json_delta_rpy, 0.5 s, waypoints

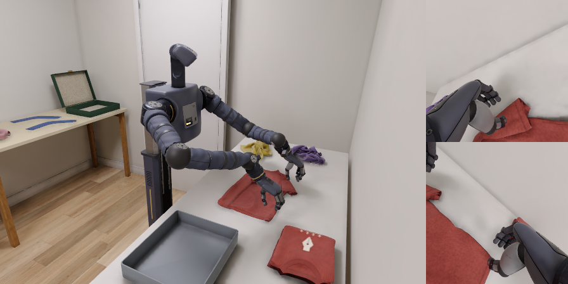R 614 -136 69, 2 1 -100, 99 13 2, 32, tips 15 23 124, 21 70 125, 4 70 125, -12 71 122, -28 73 109. L 644 147 68, -4 -2 -100, -91 -42 5, 32, tips 15 -24 124, 21 -70 125, 4 -71 125, -13 -70 121, -28 -73 109. Base. Camera 858 -1148 742, -43 82 -36, 88 47 2

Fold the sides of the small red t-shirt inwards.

{"right": {"position": {"x": 0.6, "y": -0.2, "z": -52.0}, "rotation": {"roll": 0.0, "pitch": -0.4, "yaw": -3.9}, "thumb": {"thumb_x": -0.1, "thumb_y": -0.7, "thumb_z": 0.1}, "index": {"index_x": -0.4, "index_y": 0.5, "index_z": 0.4}, "middle": {"middle_x": 0.3, "middle_y": 0.7, "middle_z": -0.2}, "ring": {"ring_x": 0.1, "ring_y": 0.1, "ring_z": -0.2}, "little": {"little_x": 0.1, "little_y": 0.1, "little_z": 0.0}}, "left": {"position": {"x": 0.0, "y": -0.4, "z": -47.5}, "rotation": {"roll": 0.0, "pitch": 0.4, "yaw": 0.9}, "grip": 0.35, "thumb": {"thumb_x": 0.0, "thumb_y": 0.5, "thumb_z": -0.4}, "index": {"index_x": 0.0, "index_y": 0.1, "index_z": 0.0}, "middle": {"middle_x": -0.3, "middle_y": -0.3, "middle_z": 0.1}, "little": {"little_x": -0.3, "little_y": 0.7, "little_z": 0.3}}, "base": {"forward": -0.1, "left": 0.0, "turn_left": 0.0}}
